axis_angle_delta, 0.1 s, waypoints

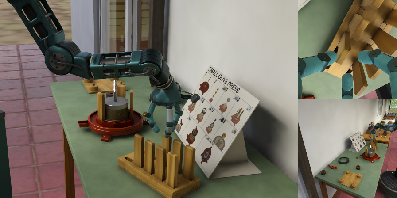R 289 -430 162, 0 0 -100, -94 34 0, 37, tips 0 -27 153, 23 13 152, -23 13 152. Base. Camera -814 -987 723, 82 46 -35, 50 -87 3

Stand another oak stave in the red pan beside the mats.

position: 0.0 0.0 -3.5; rotation: 0.99 0.10 0.03 0.3; gripper: 3.7; thumb: 0.0 0.0 0.0; index: 0.0 0.0 0.0; middle: 0.1 0.0 0.0
base: 0.0 0.0 0.0
